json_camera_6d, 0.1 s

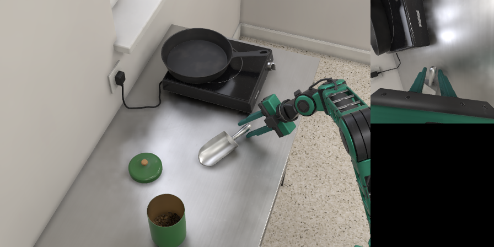R 205 17 1715, -60 29 75, 56 81 13, 38. Camera 1377, -4 -63 -77
{"arm": {"position": [0.205, 0.017, 1.715], "rotation": [0.570, -0.501, 0.651, 0.564, 0.815, 0.134], "gripper": 0.038}}

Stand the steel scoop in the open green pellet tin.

{"arm": {"position": [0.206, 0.016, 1.715], "rotation": [0.570, -0.501, 0.651, 0.565, 0.815, 0.133], "gripper": 0.013}}
